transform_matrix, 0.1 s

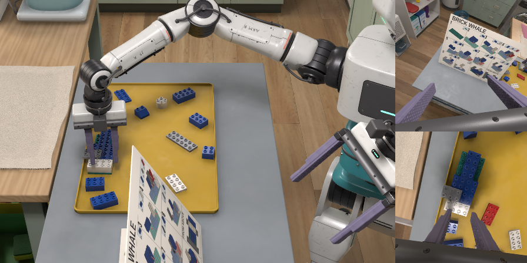R 387 -672 58, 0 -1 -100, -61 79 0, 47. L 541 -53 323, 38 -52 -76, -51 -81 30, 128. Base. Camera 1401 172 1185, -68 -38 -62, -49 87 1
right matrix: -0.791 -0.612 -0.003 0.387 -0.612 0.791 -0.007 -0.672 0.007 -0.003 -1.000 0.058; gripper: 0.047
left matrix: 0.773 -0.509 0.378 0.541 -0.274 -0.806 -0.525 -0.053 0.572 0.302 -0.762 0.323; gripper: 0.128
base: 0.000 0.000 0.000

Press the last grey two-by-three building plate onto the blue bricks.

right matrix: -0.673 -0.740 -0.002 0.406 -0.740 0.673 0.001 -0.611 0.001 0.002 -1.000 0.054; gripper: 0.037
left matrix: 0.773 -0.509 0.379 0.541 -0.273 -0.806 -0.525 -0.053 0.573 0.302 -0.762 0.323
